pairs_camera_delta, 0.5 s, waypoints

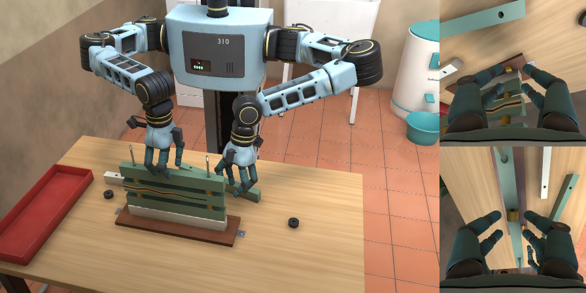R -134 49 1001, 3 80 60, 38 -56 73, 35, tips 19 -26 131, 19 26 131, -19 25 131, -19 -26 131. L 39 108 1076, -12 89 44, 74 38 -56, 30, tips 19 23 131, 19 -23 131, -19 -23 131, -19 23 131. Base. Camera 839, -4 -80 -60

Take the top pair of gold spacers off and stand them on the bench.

R: position x=-1 y=+0 z=+0 grip=-1 thumb thumb_x=+0 thumb_y=+0 thumb_z=+0 index index_x=+0 index_y=+0 index_z=+0 middle middle_x=+0 middle_y=+0 middle_z=+0 ring ring_x=+0 ring_y=+0 ring_z=+0 | L: position x=-26 y=+41 z=+27 rotation rx=-0.9 ry=-13.7 rz=-10.0 grip=+1 thumb thumb_x=+0 thumb_y=+0 thumb_z=-1 index index_x=+0 index_y=+0 index_z=+0 middle middle_x=+0 middle_y=+0 middle_z=+0 ring ring_x=+0 ring_y=+0 ring_z=+0 | base forward=+0 left=+0 turn_left=+0.0
